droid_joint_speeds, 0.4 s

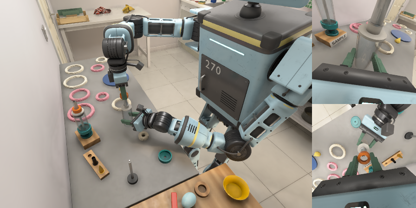R joints 102 34 -87 93 -85 95 -105, 477 -166 225, -5 1 -100, 29 96 0, 35. L joints 34 -2 -46 85 -142 37 -22, 476 -170 76, 46 -82 -35, -87 -49 0, 48. Torso joints 511. Base. Camera 667 440 699, -38 -66 -65, -86 50 0

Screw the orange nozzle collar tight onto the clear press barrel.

[-0.15, 0.01, -0.05, -0.01, -0.06, -0.10, -0.03, 0.75, 0.00, 0.00, 0.00, 0.00, 0.00, 0.00, 0.00, 0.63, 0.000, 0.000, 0.000, 0.000]
